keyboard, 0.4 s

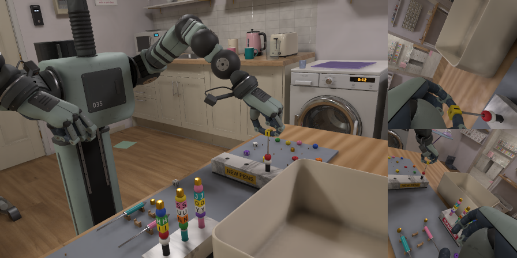R -234 189 532, 11 94 33, 95 0 -31, 16, tips 14 19 90, 14 59 92, 5 36 63, -8 34 55. L 163 260 676, 19 97 15, -72 4 70, 4, tips 15 -27 90, 16 -49 92, 5 -38 53, -8 -36 47. Base. Camera 410, -3 32 95, 100 8 0

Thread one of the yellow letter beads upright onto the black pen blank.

L> a1 f16 s1 x4 thumb 0 0 1
